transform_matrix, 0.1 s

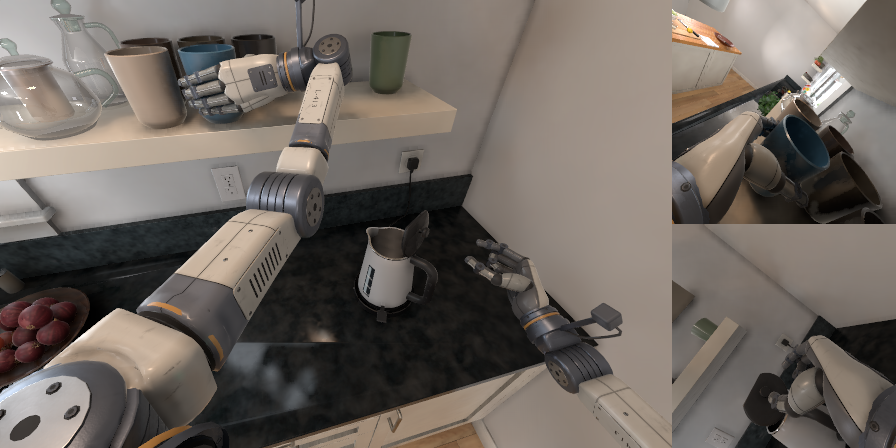R 576 -10 307, 16 98 7, 99 -17 3, 26, tips 15 18 124, 15 75 125, 6 44 74, -10 40 66, -22 39 59. L 472 514 580, 15 96 -23, 99 -15 2, 96, tips 15 12 123, 21 -106 124, 4 -106 125, -13 -107 122, -28 -104 102. Camera 112 43 707, 65 39 -66, 51 -86 0
right matrix: -0.044 0.986 0.163 0.576 -0.068 -0.166 0.984 -0.010 0.997 0.032 0.074 0.307; gripper: 0.026; thumb: 0.015 0.018 0.124; index: 0.015 0.075 0.125; middle: 0.006 0.044 0.074; ring: -0.010 0.040 0.066; little: -0.022 0.039 0.059
left matrix: 0.013 0.989 0.149 0.472 0.234 -0.148 0.961 0.514 0.972 0.023 -0.234 0.580; gripper: 0.096; thumb: 0.015 0.012 0.123; index: 0.021 -0.106 0.124; middle: 0.004 -0.106 0.125; ring: -0.013 -0.107 0.122; little: -0.028 -0.104 0.102

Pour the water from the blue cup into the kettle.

right matrix: -0.044 0.986 0.160 0.574 -0.068 -0.163 0.984 -0.015 0.997 0.033 0.074 0.309; thumb: 0.016 0.019 0.124; middle: 0.006 0.043 0.074; little: -0.021 0.039 0.059
left matrix: 0.014 0.988 0.152 0.473 0.235 -0.151 0.960 0.520 0.972 0.023 -0.235 0.579
